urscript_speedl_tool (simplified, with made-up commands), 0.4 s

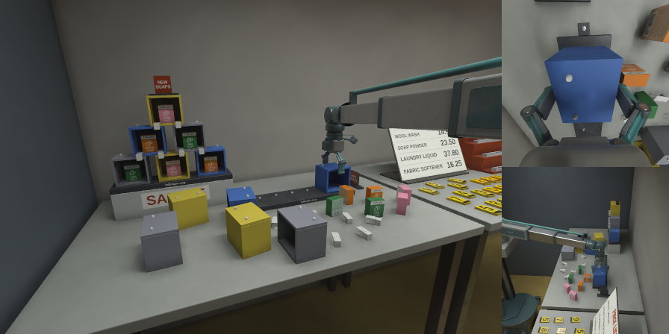R 332 298 955, 0 100 0, 29 0 -96, 96. Base. Camera 400, -1 27 96, 100 4 0

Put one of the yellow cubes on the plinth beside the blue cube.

speedl(in_tool([-0.035, 0.019, -0.076, 0.00, 0.00, 0.11]), a=5)
rq_move(0)
set_base([0.000, 0.000, 0.000])
